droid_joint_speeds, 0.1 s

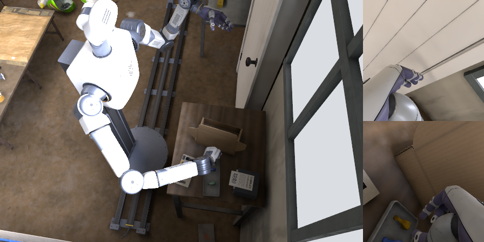R joints 55 36 -76 76 98 -45 -86, 593 -115 57, 36 7 -93, -19 98 0, 11, tips 15 29 124, 15 65 126, 6 44 74, -10 40 66, -21 39 59. L joints 8 35 47 130 66 -89 89, 459 406 450, 65 -73 -21, -66 -68 32, 96, tips 15 12 123, 21 -106 124, 4 -106 125, -13 -107 122, -28 -104 102. Torso joints 840. Base. Camera 637 -630 1435, -18 44 -88, 95 32 -3

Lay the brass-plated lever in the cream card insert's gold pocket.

[0.00, 0.00, 0.00, -0.01, 0.01, -0.01, -0.01, 0.89, 0.000, 0.000, 0.000, 0.000, 0.000, 0.000, 0.000, 0.000, 0.000, 0.000, 0.000, 0.000, 0.000, 0.000, 0.000, 0.00, 0.00, 0.00, 0.00, 0.00, 0.00, 0.00, 0.00, 0.000, 0.000, 0.000, 0.000, 0.000, 0.000, 0.000, 0.000, 0.000, 0.000, 0.000, 0.000, 0.000, 0.000, 0.000, 0.000, 0.000, 0.000, 0.00]
